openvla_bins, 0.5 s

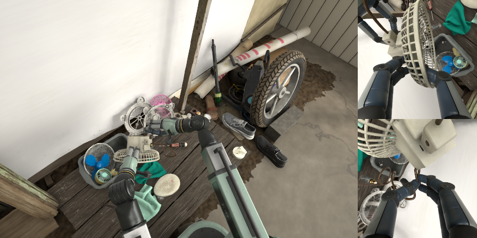R -131 50 989, -88 13 46, -45 -55 -70, 0, tips 0 -5 145, 12 8 147, -12 9 146. L -186 144 892, -8 -29 95, -34 91 25, 0, tips 0 -4 139, 12 -21 149, -12 -14 145. Camera 1340, 8 -56 -82

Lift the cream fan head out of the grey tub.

130 130 132 98 133 144 0 128 128 128 128 128 128 128 128 128 128 128 128 128 128 128 0 128 128 128 128 128 128 128 128 128
